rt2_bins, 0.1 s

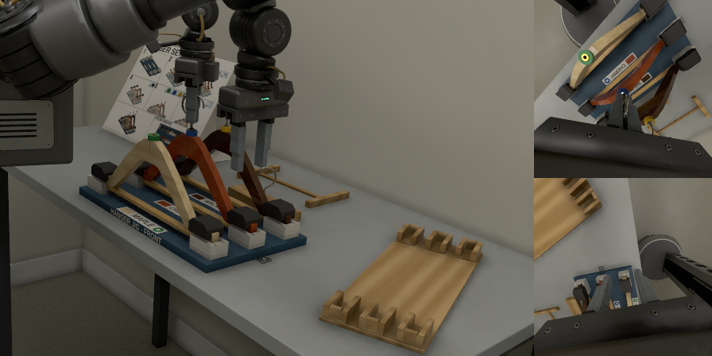R 400 -220 1043, 0 0 -100, -96 -28 0, 40. L 421 96 1039, 0 0 -100, 63 77 0, 3. Base. Camera -73 -1178 1359, 45 84 -30, 89 -44 9

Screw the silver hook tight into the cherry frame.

0 128 128 128 128 128 128 163 128 128 128 128 128 90 254 128 128 128
